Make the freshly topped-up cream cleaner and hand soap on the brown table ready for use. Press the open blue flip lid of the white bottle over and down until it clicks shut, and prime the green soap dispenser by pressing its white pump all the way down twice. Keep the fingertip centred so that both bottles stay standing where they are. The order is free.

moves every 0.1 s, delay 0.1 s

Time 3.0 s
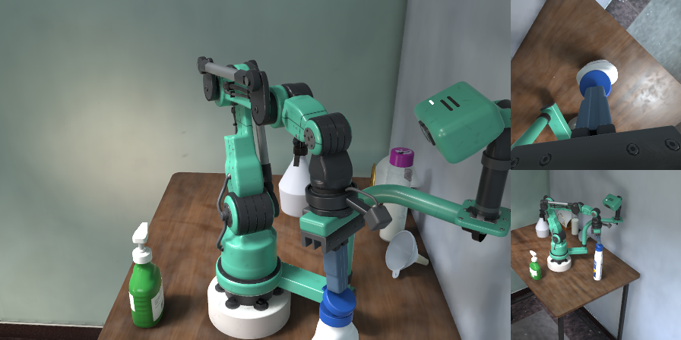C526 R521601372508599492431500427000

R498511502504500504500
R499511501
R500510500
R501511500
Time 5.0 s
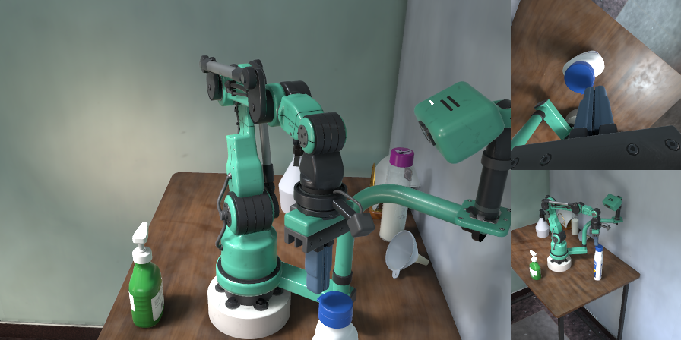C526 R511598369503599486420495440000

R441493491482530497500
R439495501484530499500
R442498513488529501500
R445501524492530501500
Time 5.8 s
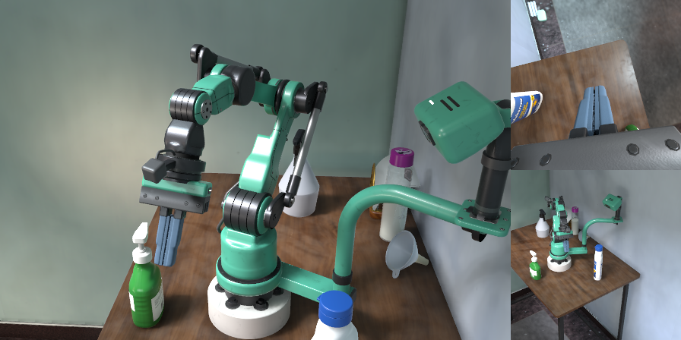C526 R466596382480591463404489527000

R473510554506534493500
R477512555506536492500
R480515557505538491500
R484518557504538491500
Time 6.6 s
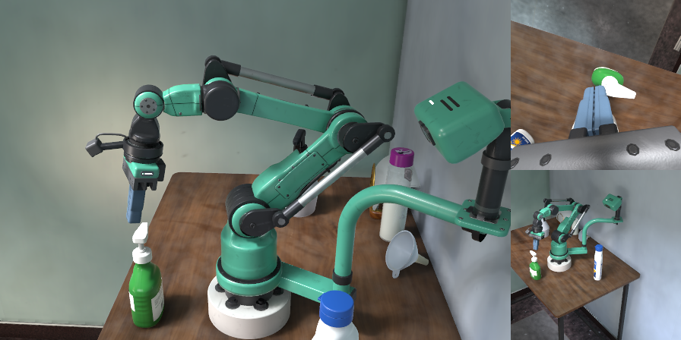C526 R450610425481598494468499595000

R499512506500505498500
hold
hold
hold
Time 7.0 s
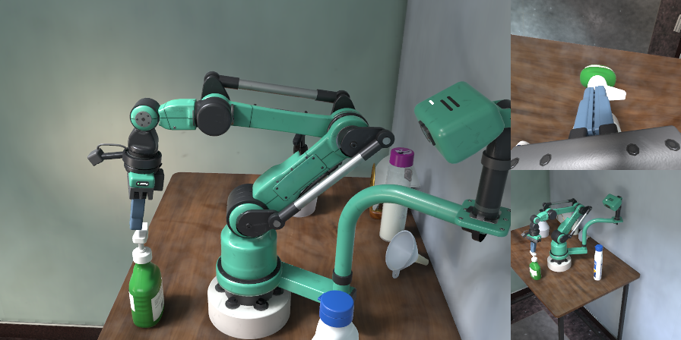C526 R449614427483598495475500597000

R500504500500499500500
R500509500
R500513500
R500514500
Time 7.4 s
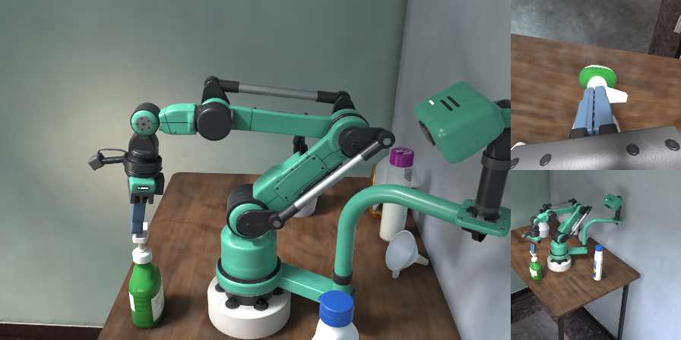C526 R449617427483598495474500596000

R500514500
R501513500
R501512500
R500511500
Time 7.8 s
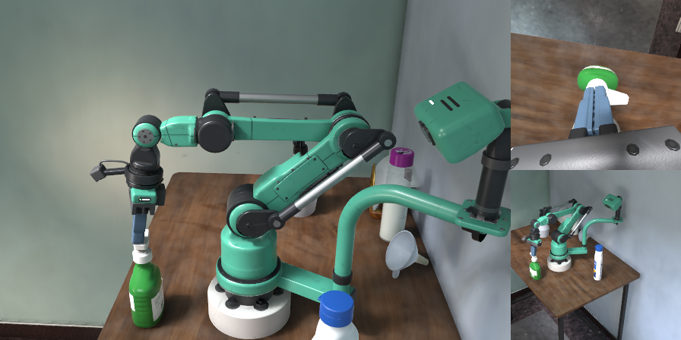C526 R449621427483598495474500596000

R500512500
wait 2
R500505500
R500498500
R500491500
R500487500
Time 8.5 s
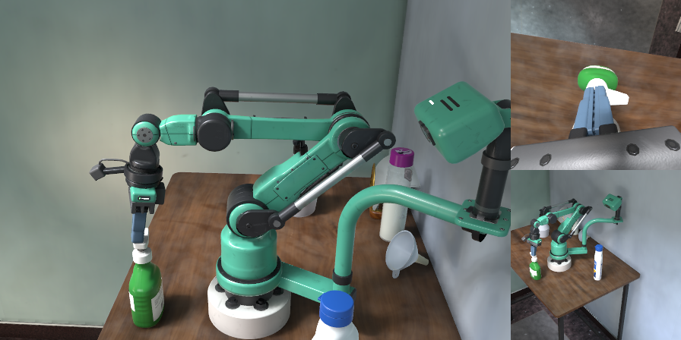C526 R449619427483598495474500596000

R500490500
hold
R500504500
R500513500
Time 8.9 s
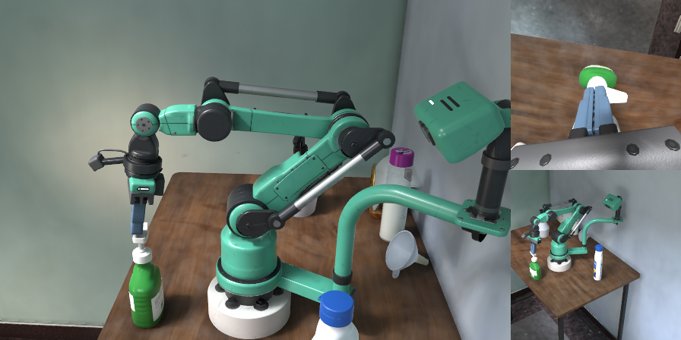C526 R449616427483598495474500596000

R501515500
R501514500
R500511500
R500511500
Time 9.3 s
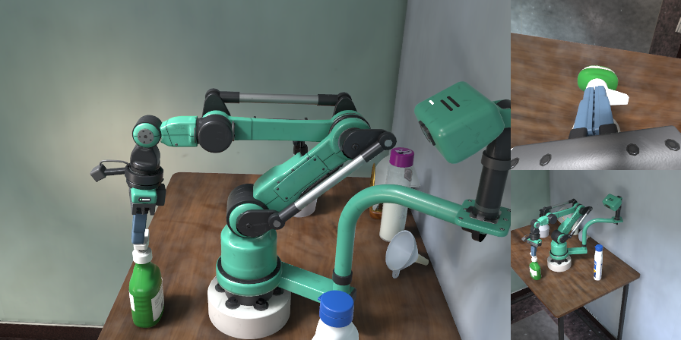C526 R449621427483598495474500596000

hold
R501512500
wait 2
R500494500
R500477500500500500540
R500466500500500502540
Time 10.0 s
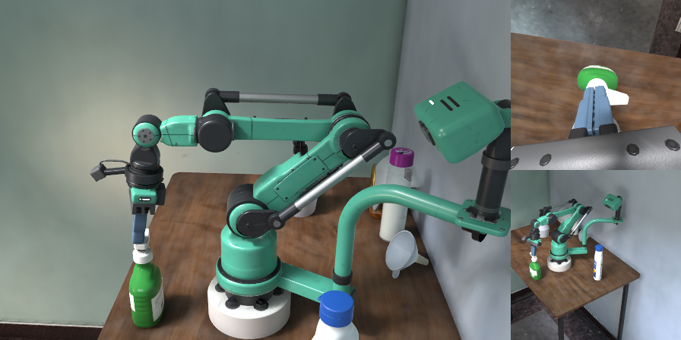C526 R449618427483598495474500596000

R500464500500500504540
R500466500500500506540
R500470500500500506540
R500478500500500506532
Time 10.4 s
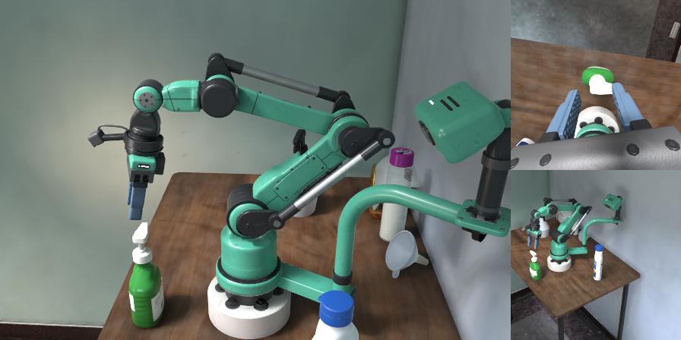C526 R449603427477597495474498597054

R500487500500500505500
R500494500
hold
hold
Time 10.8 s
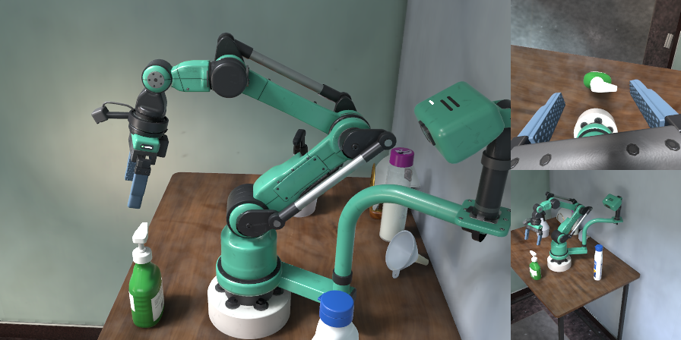C526 R449598427472596495474497596076

hold
hold
hold
hold
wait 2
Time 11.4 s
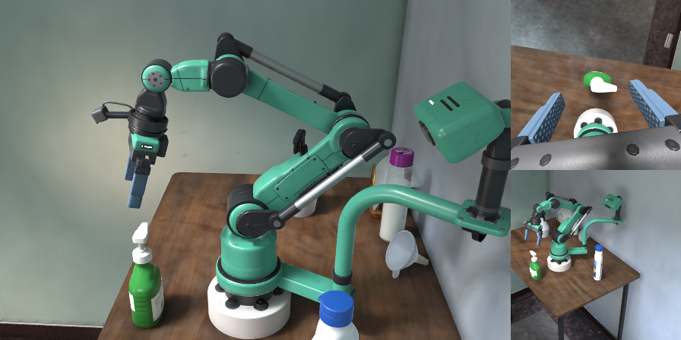C526 R449598427472596495474497597076

hold
hold
hold
hold
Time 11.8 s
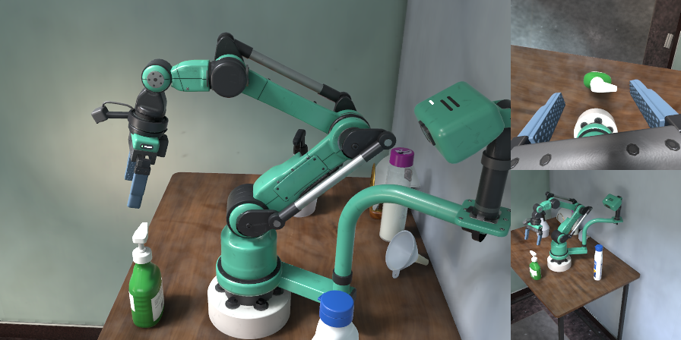C526 R449598427472596495474497597076

hold
hold
hold
hold
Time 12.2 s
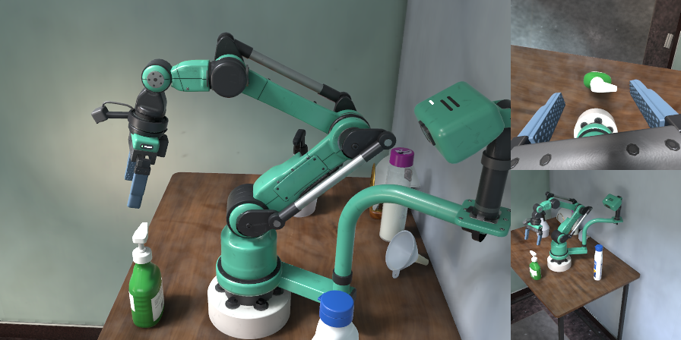C526 R449598427472596495474497597076

done
